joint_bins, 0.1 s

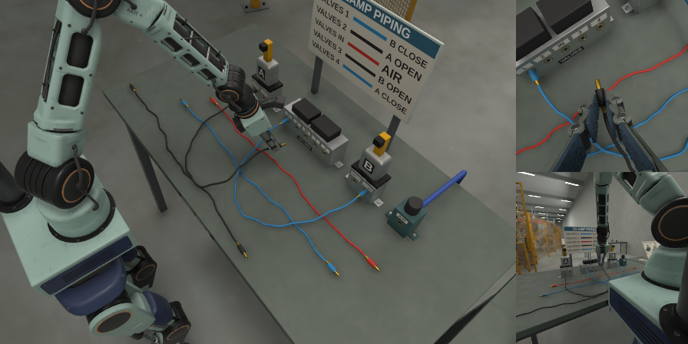R joints -28 34 -34 119 48 13 -25, 557 -37 124, 38 -12 -92, -30 -95 0, 12. Torso joints 437. Base. Camera 79 -606 1008, 35 47 -81, 80 -59 0

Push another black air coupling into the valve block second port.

134 131 138 120 126 130 120 1 128 128 128 128
